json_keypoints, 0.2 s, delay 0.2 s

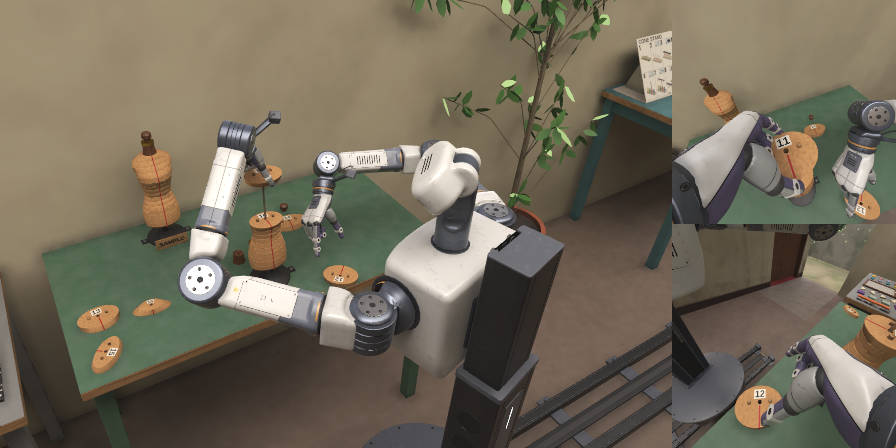R 452 -47 912, -42 -4 -91, -11 99 1, 66, tips 15 -8 124, 15 102 125, 6 44 74, -10 40 66, -22 39 60. L 572 76 1139, -12 -41 -91, -97 25 1, 52, tips 15 -1 125, 15 -92 126, 6 -45 62, -10 -43 56, -22 -42 51. Base. Camera -424 838 1889, 56 -58 -59, -72 -70 1
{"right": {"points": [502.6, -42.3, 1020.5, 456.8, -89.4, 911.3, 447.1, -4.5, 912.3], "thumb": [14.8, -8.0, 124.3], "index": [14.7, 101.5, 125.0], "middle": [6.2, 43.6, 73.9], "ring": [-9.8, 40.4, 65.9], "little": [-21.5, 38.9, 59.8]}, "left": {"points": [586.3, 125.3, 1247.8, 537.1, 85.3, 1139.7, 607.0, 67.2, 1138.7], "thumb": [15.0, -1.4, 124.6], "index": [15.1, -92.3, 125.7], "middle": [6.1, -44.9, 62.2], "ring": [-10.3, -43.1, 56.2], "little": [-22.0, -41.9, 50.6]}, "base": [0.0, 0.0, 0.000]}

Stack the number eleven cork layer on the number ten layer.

{"right": {"points": [502.7, -42.3, 1020.4, 456.9, -89.4, 911.3, 447.1, -4.5, 912.2], "thumb": [14.8, -7.5, 123.9], "middle": [6.2, 43.2, 73.3], "ring": [-9.9, 40.5, 65.8], "little": [-20.9, 39.6, 59.3]}, "left": {"points": [587.0, 125.4, 1235.4, 545.2, 83.5, 1127.2, 600.2, 69.2, 1126.4], "thumb": [15.9, -16.9, 124.7], "index": [15.8, -77.3, 126.0], "middle": [6.1, -44.9, 62.1], "ring": [-10.7, -42.5, 56.0], "little": [-21.6, -41.9, 50.5]}}
